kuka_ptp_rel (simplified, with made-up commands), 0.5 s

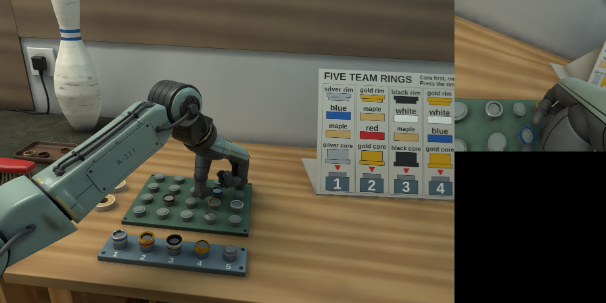R joints 45 17 97 -3 -77 4, 514 -426 22, 0 0 -100, 64 -77 0, 20, tips 22 29 129, 23 83 131, 8 52 89, -13 48 80. Torso joints 661. Camera -110 -392 414, 90 -7 -42, -6 -100 4

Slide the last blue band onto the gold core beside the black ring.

GRIP(10.7)
SET_thumb({thumb_x -0.1, thumb_y 4.8, thumb_z 0.0})
SET_index({index_x 1.7, index_y -8.2, index_z 0.0})
